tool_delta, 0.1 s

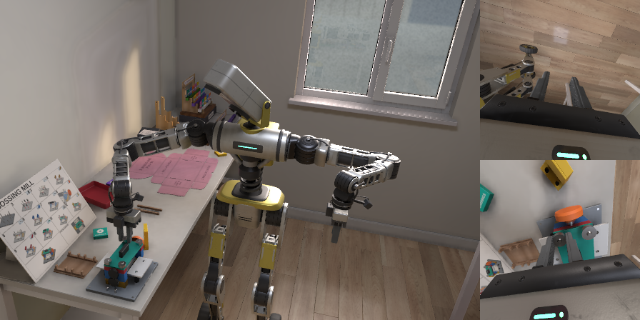R -360 960 1256, 0 100 0, 96 0 -26, 23. L 376 843 1177, -1 100 1, -24 0 -97, 40. Base. Camera 1072, 3 44 90, 100 -6 0

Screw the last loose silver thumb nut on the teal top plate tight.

R500500500500500550490 L500500500 B500500500
